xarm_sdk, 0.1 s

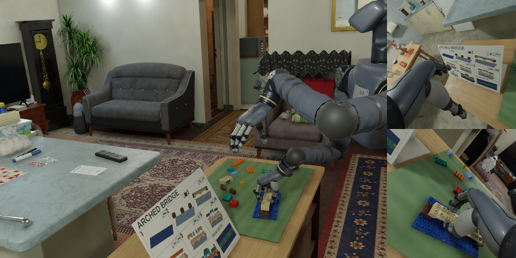R 446 -91 62, 5 -2 -100, 97 -25 5, 26, tips 14 26 124, 24 67 125, 6 67 125, -10 43 56, -22 42 51. L 532 162 395, 0 0 -100, -91 -42 0, 96, tips 15 12 123, 21 -106 124, 4 -106 125, -13 -107 122, -28 -104 102. Base. Camera 628 1285 792, 7 -96 -29, -100 -5 -6
right.set_servo_cartesian([446.0, -90.9, 62.4, 177.2, 0.2, 75.3])
right.set_gripper_position(227)
right.move_thumb(14.5, 26.1, 124.0)
right.move_index(23.8, 66.6, 125.0)
right.move_middle(6.1, 66.8, 124.9)
right.move_ring(-9.7, 43.1, 55.7)
right.move_little(-21.8, 41.6, 50.8)
left.set_servo_cartesian([531.8, 162.0, 395.0, -180.0, -0.2, -64.9])
left.set_gripper_position(850)
left.move_thumb(15.1, 12.0, 123.1)
left.move_index(21.1, -105.7, 124.2)
left.move_middle(4.0, -106.2, 125.3)
left.move_ring(-12.5, -106.9, 121.5)
left.move_little(-28.1, -104.4, 102.2)
base.move(0.0, 0.0, 0.0)

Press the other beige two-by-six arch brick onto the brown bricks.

right.set_servo_cartesian([445.8, -90.4, 59.3, 177.2, 0.2, 75.3])
right.set_gripper_position(99)
right.move_thumb(17.1, 55.1, 113.2)
right.move_index(21.3, 52.0, 121.0)
right.move_middle(6.0, 52.8, 119.6)
right.move_ring(-9.8, 43.3, 55.5)
right.move_little(-21.1, 40.8, 51.6)
left.set_servo_cartesian([531.8, 162.0, 394.9, -180.0, -0.1, -64.9])
base.move(-0.1, 0.0, 0.0)
